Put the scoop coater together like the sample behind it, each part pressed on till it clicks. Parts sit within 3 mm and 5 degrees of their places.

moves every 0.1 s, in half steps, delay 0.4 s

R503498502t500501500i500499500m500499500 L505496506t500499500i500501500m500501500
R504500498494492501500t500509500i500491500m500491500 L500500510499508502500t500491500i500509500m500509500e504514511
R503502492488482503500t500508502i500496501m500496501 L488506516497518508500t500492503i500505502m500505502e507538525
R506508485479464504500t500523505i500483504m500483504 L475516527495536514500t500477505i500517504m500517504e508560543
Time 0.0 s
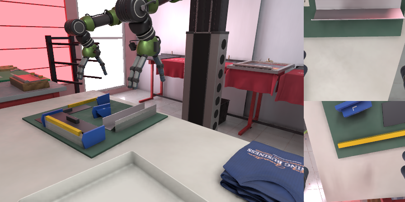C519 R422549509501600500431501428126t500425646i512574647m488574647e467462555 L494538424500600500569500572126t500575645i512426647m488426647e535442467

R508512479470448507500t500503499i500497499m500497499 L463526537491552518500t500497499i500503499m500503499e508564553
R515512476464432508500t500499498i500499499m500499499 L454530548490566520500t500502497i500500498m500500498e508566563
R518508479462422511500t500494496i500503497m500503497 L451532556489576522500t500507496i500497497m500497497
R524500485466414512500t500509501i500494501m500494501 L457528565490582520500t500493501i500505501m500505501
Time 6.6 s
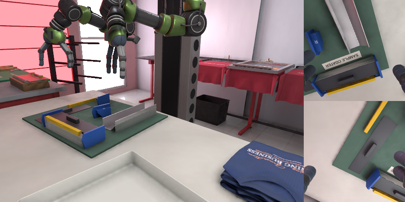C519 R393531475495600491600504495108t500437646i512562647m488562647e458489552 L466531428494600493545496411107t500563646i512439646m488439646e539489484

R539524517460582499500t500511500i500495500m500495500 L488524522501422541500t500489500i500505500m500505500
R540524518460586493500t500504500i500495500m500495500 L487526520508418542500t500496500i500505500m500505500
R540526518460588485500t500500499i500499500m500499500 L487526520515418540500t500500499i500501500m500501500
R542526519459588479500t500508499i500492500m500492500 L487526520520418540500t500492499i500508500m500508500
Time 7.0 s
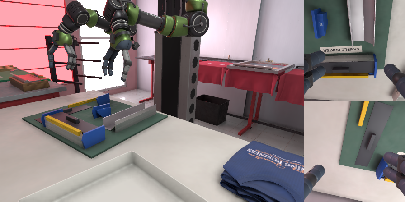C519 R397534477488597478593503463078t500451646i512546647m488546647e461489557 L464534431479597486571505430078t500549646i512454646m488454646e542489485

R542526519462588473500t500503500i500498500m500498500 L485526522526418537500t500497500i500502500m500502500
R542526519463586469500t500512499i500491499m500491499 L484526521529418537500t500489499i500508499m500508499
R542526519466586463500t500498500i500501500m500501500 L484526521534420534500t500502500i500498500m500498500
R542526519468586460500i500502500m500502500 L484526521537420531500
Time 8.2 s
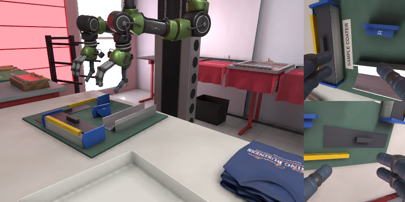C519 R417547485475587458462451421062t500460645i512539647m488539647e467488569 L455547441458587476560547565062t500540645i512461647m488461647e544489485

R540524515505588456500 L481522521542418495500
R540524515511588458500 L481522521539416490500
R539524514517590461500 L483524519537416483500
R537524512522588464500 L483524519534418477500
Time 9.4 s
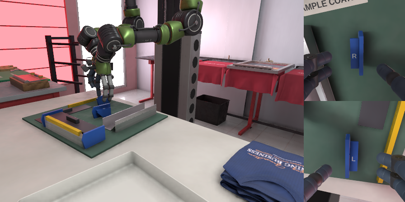C519 R436559491498600497409499541062t500460645i512539647m488539647e470487570 L447559450497600497439500579062t500540645i512461646m488461646e534488480

hold
hold
hold
hold
hold
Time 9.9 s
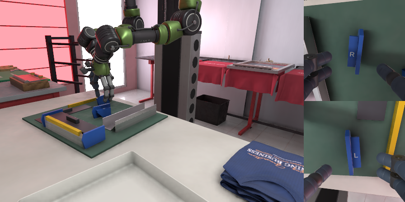C519 R437560492500600501412500548062t500460645i512539647m488539647e470488570 L447560451500600500434500575062t500540645i512461646m488461646e532488479

R501510501t500505500i500495500m500495500 L501510501499500501500t500495500i500505500m500505500
R501522501499502499500 L503522500
R501540501t500505500i500495500m500495500 L503538500t500495500i500505500m500505500
R503550503t500505500i500495500m500495500 L501550501t500495500i500505500m500505500
R503558503t500505500i500495500m500495500 L501556501t500495500i500505500m500505500
R503556503499500501500t500505500i500495500m500495500 L501556501t500495500i500505500m500505500
R501548501t500505500i500495500m500495500 L501546501t500495500i500505500m500505500
R503536500t500505500i500495500m500495500 L501536501t500495500i500505500m500505500
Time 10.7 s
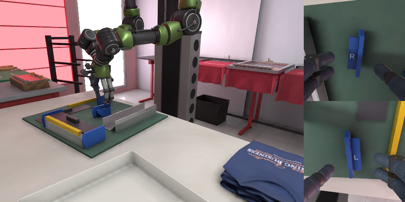C519 R437563492501600500413500549053t500464645i512535647m488535647e469488569 L447563451500600500434500575054t500536645i512465647m488465647e532488479

R503522500t500504500i500495500m500495500 L501522501t500496500i500505500m500505500
R501512501t500504500i500495500m500495500 L501512501t500496500i500505500m500505500
Rt500504500i500495500m500495500 Lt500496500i500505500m500505500
Rt500504500i500495500m500495500 Lt500496500i500505500m500505500
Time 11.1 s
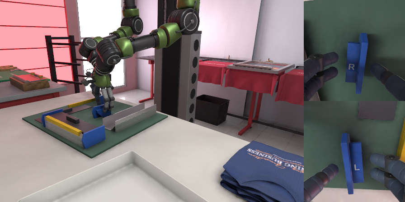C519 R437572492500600500413500549043t500470645i512529647m488529647e468488568 L447572451500600500434500575043t500530645i512470647m488470647e529487478

Rt500504500i500495500m500495500 Lt500496500i500505500m500505500
Rt500504500i500495500m500495500 Lt500496500i500505500m500505500
Rt500504500i500495500m500495500 Lt500496500i500505500m500505500
Rt500504500i500495500m500495500 Lt500496500i500505500m500505500
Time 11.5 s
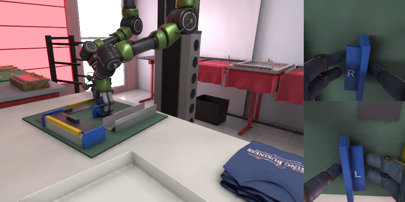C519 R437575492500600500413500549032t500475645i512524647m488524647e468488567 L447575451500600500434500575032t500525645i512476647m488476647e528487477

Rt500499500i500499500m500499500 Lt500501500i500502500m500502500
Rt500516493i500488495m500488495 Lt500484493i500512495m500512495
R501492501t500531483i500476488m500476488 L501488501t500469483i500524489m500524489
R501478501t500541473i500467482m500467482 L501468501t500459473i500533482m500533482
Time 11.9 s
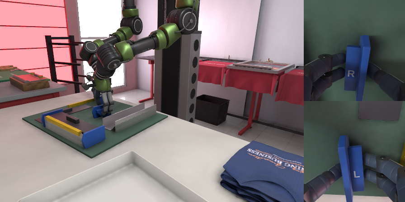C519 R437575492500600499413500549022t500479645i512518647m488518647e468488567 L447575451500600500434500575023t500521645i512481647m488481647e528487477

R503460500t500539475 L508442497497502503500t500461475
R506440500500498500500t500537476 L518420489493510505500t500463476
R515432495500492500500i500467482m500467482 L536420473486524512500i500533482m500533482
R529432489499480501500t500536477 L557436455480540519500
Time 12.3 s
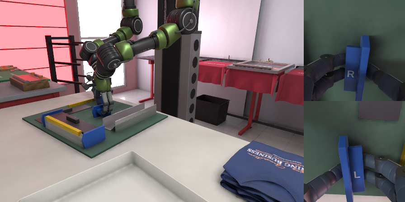C519 R437575492500600500413500549017t500482644i512516646m488516646e468488567 L447574451500600500434500575018t500518644i512483646m488483646e528487477

R549446479499468501500 L578462438474554522500
R567466471499454501500 L589478429468562520500
R579484467500446503500 L595488422464566513500
R585494463499442504500 L599492417461570505500
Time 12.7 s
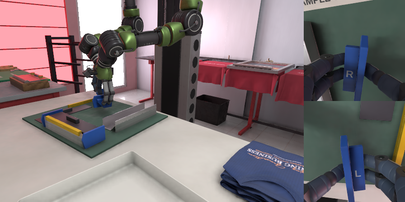C519 R438566491500600499412500547017t500483643i512517646m488517646e469488569 L450563448495600495440501580017t500517643i512483646m488483646e534488480

R586498465497440503500 L602492414460572496500
R588498466497440503500 L603492413458572486500
R589498465499440501500 L606490410461572478500
R589498465499440504500 L606490410462570471500t500464478
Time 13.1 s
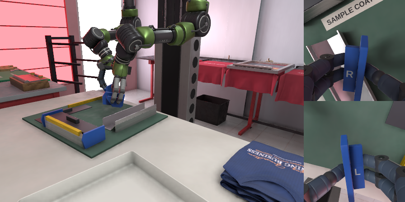C519 R449560486499600499403499523017t500483643i512517646m488517646e466488570 L463559435480596482470511595017t500517643i512483646m488483646e543489484

R587500463499440504500 L606490407467570465500
R587500463499440504500 L606490407474570460500
R587500463500440503500 L605490406481570456500
R588498466502440504500 L603490407488570454500
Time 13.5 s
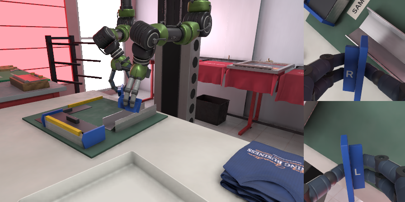C519 R463560480497600497401496488017t500483643i512517646m488517646e461489565 L480557420475592470512534593017t500517643i512483646m488483646e546489487

R588498466502440504500 L600490407497568456500
R586498465500440506500 L598490410505568459500
R578504468500446506500 L591488415512564463500
R564512474500456503500 L583488424517560467500
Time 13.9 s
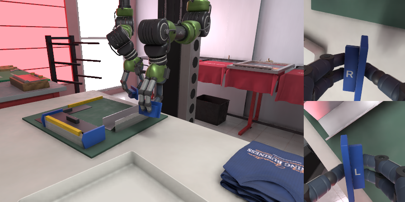C519 R477560473495600495411494455017t500483643i512517646m488517646e460489555 L497556404481592465554539574017t500517643i512483646m488483646e544489484

R545518484500470503500 L569490436519550474500
R527518492500482500500 L554492449517540478500
R513514498500490500500t500536478i500467481 L534494466511526485500
L518496484505514491500
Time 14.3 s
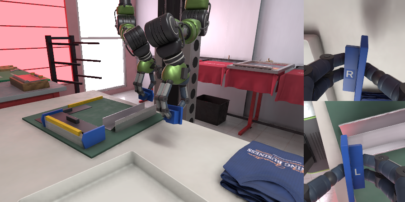C519 R490560467494600494429491431017t500483643i512517646m488517646e463488542 L511555391488595472582525551017t500517643i512483646m488483646e541488475

hold
R500500503
hold
hold
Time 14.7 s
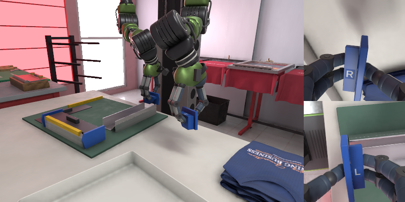C519 R496564465493600494440491421017t500483643i512516646m488517646e465487536 L522554381496599485595508529017t500517643i512483646m488483646e538486465

hold
Lt500464479i500534481m500534481
L497496503
R499498504 L496496502
hold
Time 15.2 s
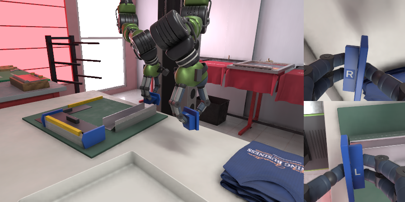C519 R496564465494600494440491421017t500483643i512516646m488517646e465487536 L522554380497599485596507528017t500517643i512483646m488483646e538486464

hold
hold
R499494504499500499500t500535479i500466481m500466481
R499490507497500497500
R498500509
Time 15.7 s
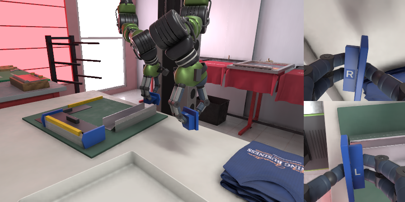C519 R496564465494600494440491421017t500483643i512516646m488517646e465487536 L522554380497599485596507528017t500517643i512483646m488483646e538486464

R497514506
R497530503
R494540500
R494542500
R493538499
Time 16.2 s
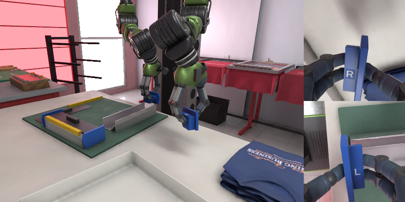C519 R496564465495600492440491421017t500483643i512516646m488516646e465487537 L522554380497599485596507528017t500517643i512483646m488483646e538486464

R496530499
R497526500
R497524500
R499524501
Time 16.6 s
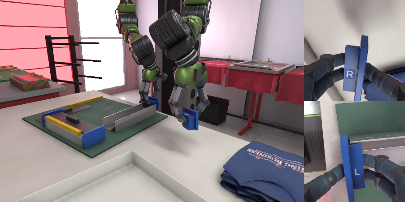C519 R495570465495600492440491421017t500483643i512516646m488516646e465487536 L522554380497599485596507528017t500517643i512483646m488483646e538486464

R497530500
R497534500t500537476i500468483m500468483
R497534500 Lt500465480i500534480m500534480
hold
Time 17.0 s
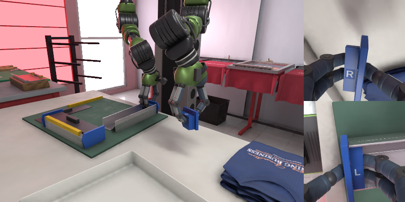C519 R494573465495600492440491421017t500483643i512516646m488516646e466486534 L522554380497599485596507528017t500517643i512483646m488483646e538486464

R496524502
R497512503
R497506503t500536479
R499500504
